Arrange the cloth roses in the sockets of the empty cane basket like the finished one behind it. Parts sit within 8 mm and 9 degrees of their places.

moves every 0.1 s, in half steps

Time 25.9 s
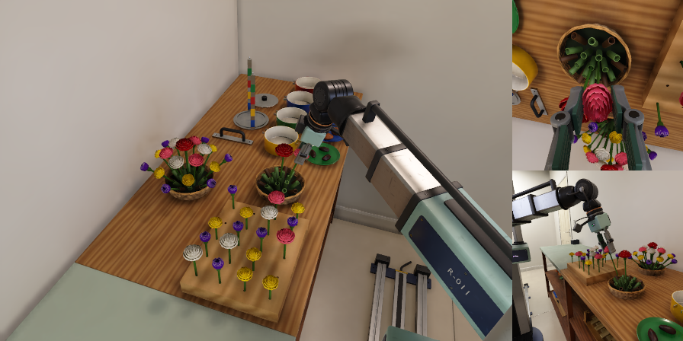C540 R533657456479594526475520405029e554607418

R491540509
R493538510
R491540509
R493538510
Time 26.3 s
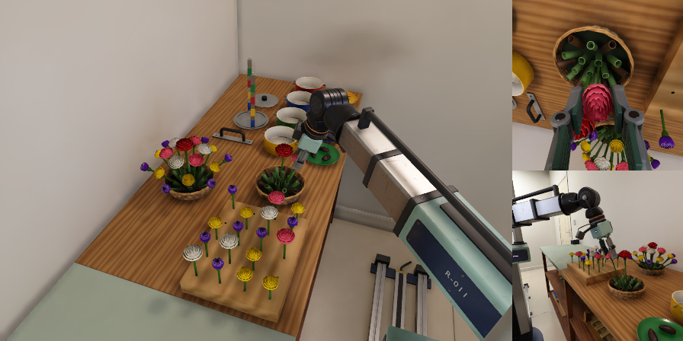C540 R531663457479594526475520405029e553612420

R494534508
R496524505
hold
hold
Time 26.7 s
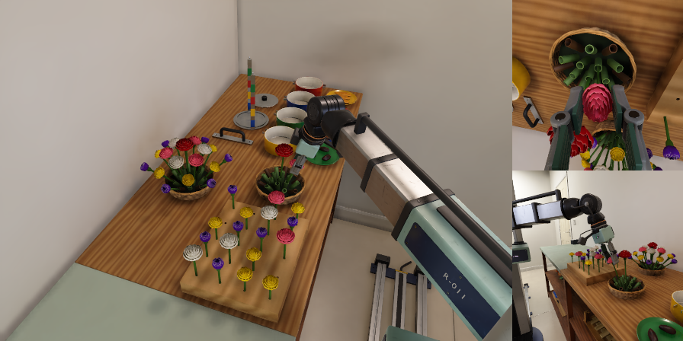C540 R530667458479594526475520405029e552616421

hold
hold
R500500500500500500526
hold
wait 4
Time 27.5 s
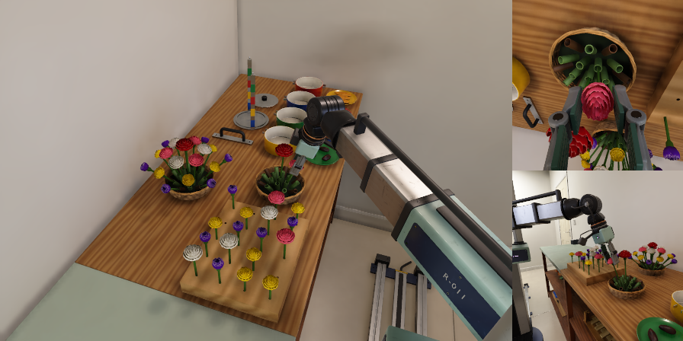C540 R530667458479594526475520405032e552616421

hold
hold
R503488499
R506470492
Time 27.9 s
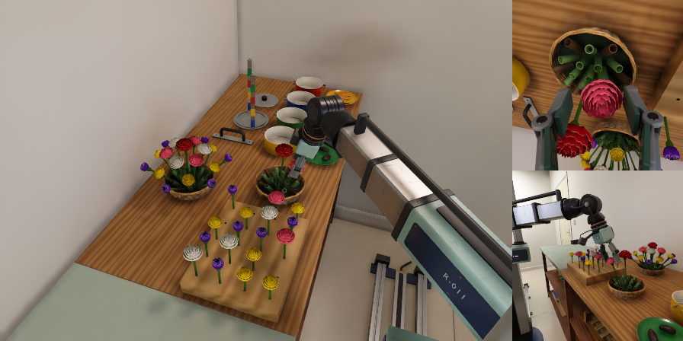C540 R530667458479594526475520405055e552616421

R505452480498500499500
R496442462499498497500
R479446438496494494500
R456456414495488491500
